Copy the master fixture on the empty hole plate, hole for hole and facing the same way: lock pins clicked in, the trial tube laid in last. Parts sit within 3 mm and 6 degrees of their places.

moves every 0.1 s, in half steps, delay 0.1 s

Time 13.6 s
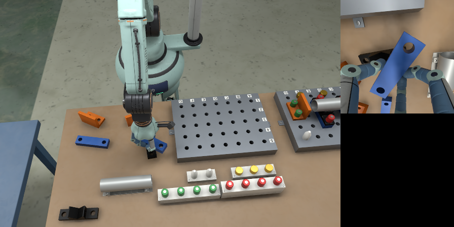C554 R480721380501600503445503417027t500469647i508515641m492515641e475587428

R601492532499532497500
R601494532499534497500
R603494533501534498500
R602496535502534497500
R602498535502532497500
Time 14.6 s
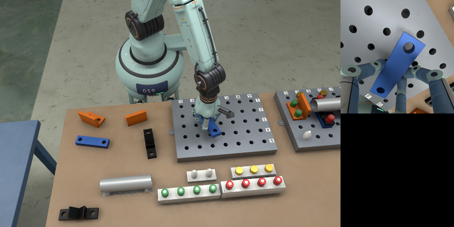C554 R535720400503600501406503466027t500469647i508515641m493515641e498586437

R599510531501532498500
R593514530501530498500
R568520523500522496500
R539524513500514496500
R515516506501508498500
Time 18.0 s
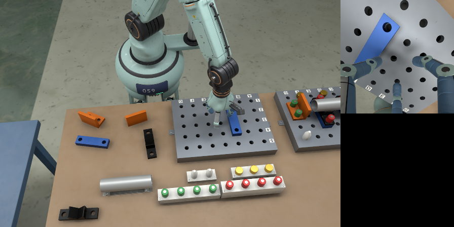C554 R536718403507600502404507473063t500461647i534520647m466519647e496584439

R394498488499472502500
R394500488500472504500
R394502488500472504500
R394502488499472502500
R392504487499470502500
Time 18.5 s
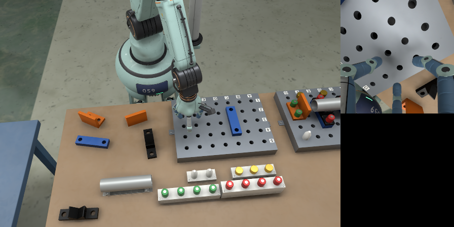C554 R508718399506600503415506448063t500461647i534520647m466519647e483581439

R395506486500470504500
R395506486500472504500
R394506488498472503500
R394508488498472503500
R394508488501472503500
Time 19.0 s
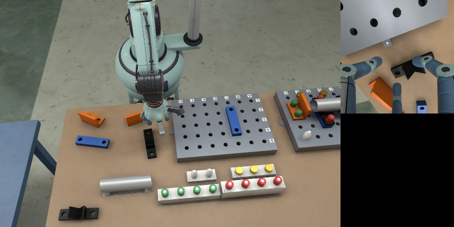C554 R479719395504600503432505427063t500461647i534520647m466519647e473582437

R394510488501470503500
R392510487500470504500
R394510488500472504500
R394512488501472503500
R395514486501472503500
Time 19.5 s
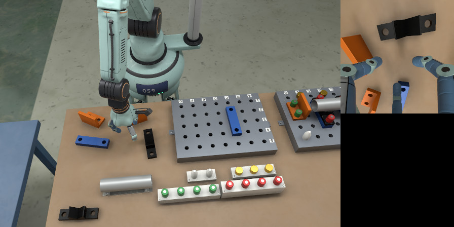C554 R450722392503600504455505411063t500461647i534520647m466519647e461586431

R395516486501472503500
R397518487501472503500
R399520488499472502500
R414522490499476502500
R438522492501482503500
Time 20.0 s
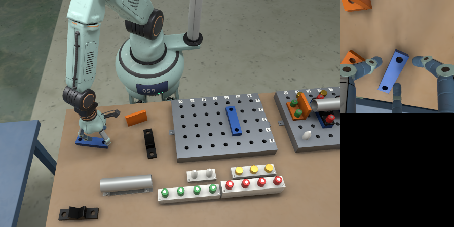C554 R422726388502600505480505402063t500461647i534520647m466519647e447593426

R463518493501488503500
R486508497
hold
R500500500
hold
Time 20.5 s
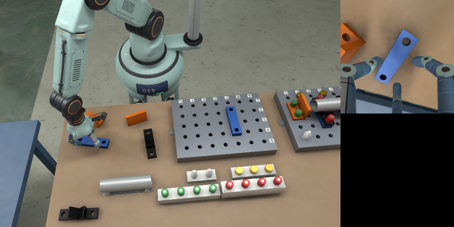C554 R415729387501600505487505401063t500461647i534520647m466519647e444595424

R500502500
R503504502500502500500
R502510504
R501518503500502500500
R500526500
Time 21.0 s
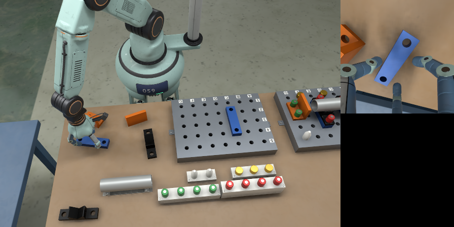C554 R416732387501600505486505401063t500461647i534520647m466519647e443596423

R500530500
R500528500
R500520500
R500512500
hold
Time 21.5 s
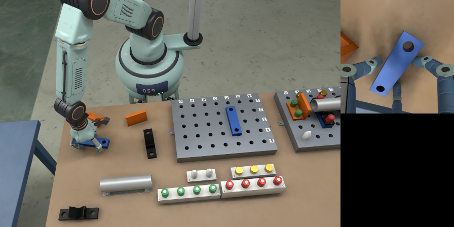C554 R416738387501600505486505401063t500461647i534520647m466519647e441600420

hold
hold
Rt500512500i490494500m510494500
hold
Rt500513500i489494500m511494500
Rt500501499i493495500m501499500
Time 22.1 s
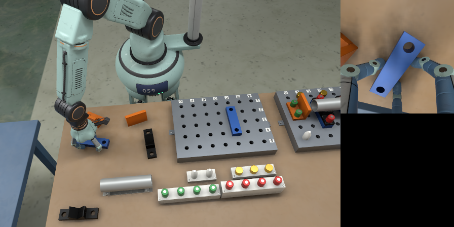C554 R416738387501600505486505401048t500468648i528517647m473516647e441600420

Rt500511495i489492495m511492495
Rt500521491i479486489m521485489
R500502500t500529487i473482483m528481482
Ri480482487m522482486
Rt500529487i489483491m513482490
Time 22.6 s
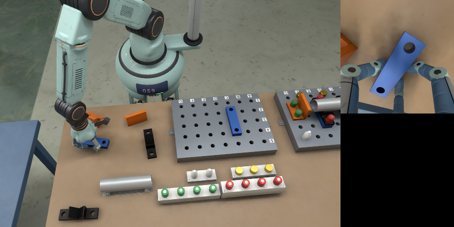C554 R416738387501600505486505401030t500469647i512515642m488515642e441600419

R500498500t500527488i496482494m505481494
R506486501499504502500i496481494m504480494
R516468500497508501500i497481494m503480494
R538458498498516499500i498480495m502479494
R566456497500526500500i488485490m512485490
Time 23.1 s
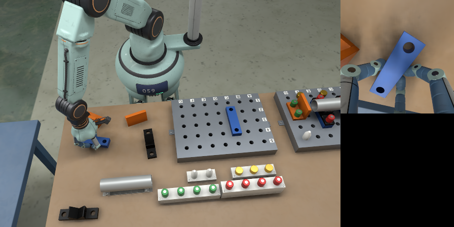C554 R418734387500600504481504402028t500468647i511514642m490514642e445596423

R588460495500530500500
R599466496500530500500
R602474498500532500500
R602478498499532497500
R601480500499532497500
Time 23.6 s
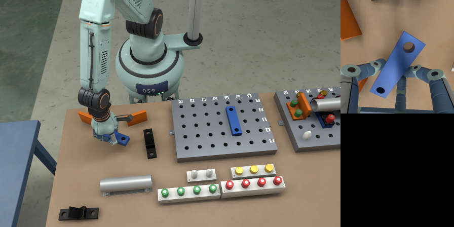C554 R444725387500600503454503411027t500469646i509514641m492515641e461587429

R602482503499532497500
R605484505499534497500
R603486508499532497500
R602490510501532498500i490484491m509484491
R606490512501534498500
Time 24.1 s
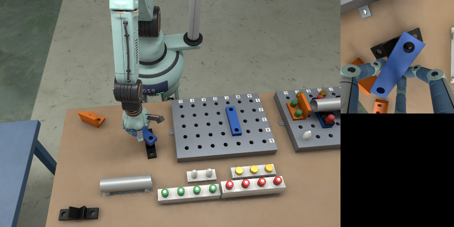C554 R472720389501600502429503430027t500469646i509514641m492514641e473584434

R604492516499532497500
R602492519499532497500
R601494521500532496500
R603496522500532496500
R603498525499532497500i491484492m508483492
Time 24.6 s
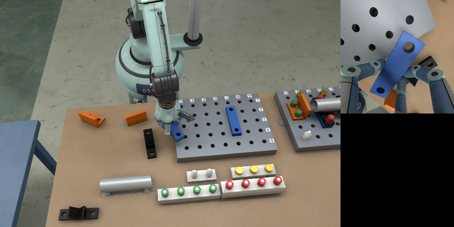C554 R500719395503600502411503455027t500468646i509514641m492514641e483582438

R602502526501532498500
R602508526502532497500
R598514526500532496500
R578520521500526496500
R548528513501518498500
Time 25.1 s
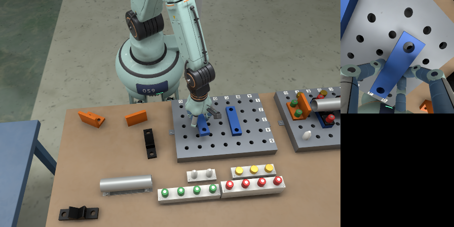C554 R526721403503600501401503484027t500468646i509514641m492514641e495585438

R522526506501510498500
R508512502i492483492m508482492
hold
hold
R500500500
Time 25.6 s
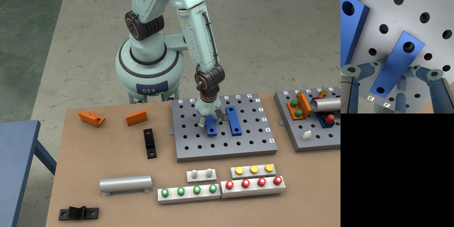C554 R531725404504600501401504490027t500468646i509514641m492514641e498587436

R500502500501502498500
R499508502501504494500
R497510501501504494500
R497510501
R500508500i492482491m507481491
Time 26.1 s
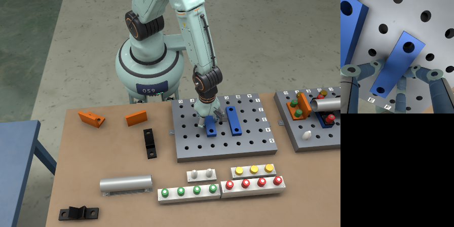C554 R530727404507600502401507492027t500468646i509514641m492514641e498588434

R500506500
hold
R500500500
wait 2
R500502500t500515495i495493496m505493496
Rt500499500i499500500m501500500
Rt500498500i502501500m498501500
Rt500496500i504502501m496502501
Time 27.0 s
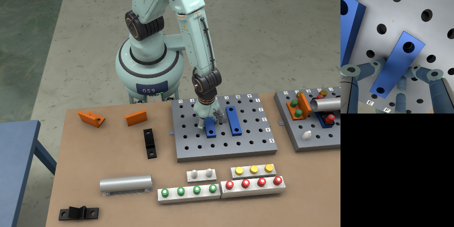C554 R531728404507600502401507492029t500467647i509515641m492515641e499589433

Rt500491500i516506503m483506503
Rt500490500i522506505m476506505
Rt500496500i518503504m481503504
Rt500502500i511503503m488503503
R499490502i510501502m490501502
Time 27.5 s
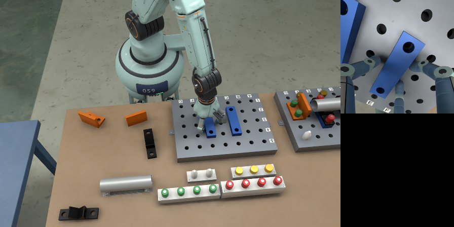C554 R530728404507600502401507492057t500458647i527519645m473519645e499589433

R499468502i510501502m491501502
R480456495t500501500i505499501m496499501
R442458485499496502500i500499500m500499500
R413468475499494502500m502499500
R400482473501494503500
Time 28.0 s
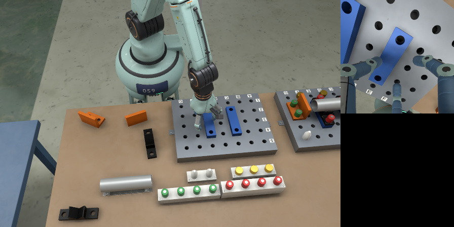C554 R522719402507600501401507490064t500461647i535520647m465520647e489583439

R394492472501494503500i499500500
R391498473499494502500
R391504473498494503500
R393508473500492504500
R393516473500492504500
